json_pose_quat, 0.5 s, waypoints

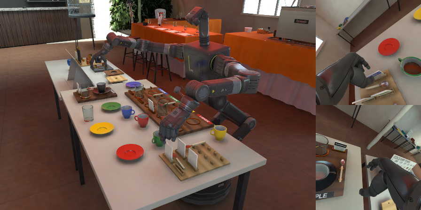R 620 -416 154, 0 0 -100, 88 -48 0, 72, tips 15 3 124, 24 90 125, 6 90 125, -10 40 66, -21 39 59. L 614 545 101, 4 0 -100, -100 -6 -4, 14, tips 15 -26 124, 15 -67 125, 6 -44 74, -10 -40 66, -22 -40 59. Base. Camera 1048 1266 622, -43 -81 -40, -89 46 1
{"right": {"position": [0.620, -0.416, 0.154], "rotation": [0.001, -0.861, -0.508, 0.001], "gripper": 0.072, "thumb": [0.015, 0.003, 0.124], "index": [0.024, 0.090, 0.125], "middle": [0.006, 0.090, 0.125], "ring": [-0.010, 0.040, 0.066], "little": [-0.021, 0.039, 0.059]}, "left": {"position": [0.614, 0.545, 0.101], "rotation": [0.014, -0.729, 0.684, -0.012], "gripper": 0.014, "thumb": [0.015, -0.026, 0.124], "index": [0.015, -0.067, 0.125], "middle": [0.006, -0.044, 0.074], "ring": [-0.010, -0.040, 0.066], "little": [-0.022, -0.040, 0.059]}, "base": [0.000, 0.000, 0.000]}

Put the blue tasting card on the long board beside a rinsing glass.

{"right": {"thumb": [0.015, 0.003, 0.125], "ring": [-0.010, 0.041, 0.066], "little": [-0.020, 0.038, 0.059]}, "left": {"position": [0.612, 0.544, 0.077], "gripper": 0.000, "thumb": [0.015, -0.036, 0.124], "index": [0.016, -0.057, 0.126], "middle": [0.006, -0.044, 0.073], "ring": [-0.010, -0.040, 0.065]}}
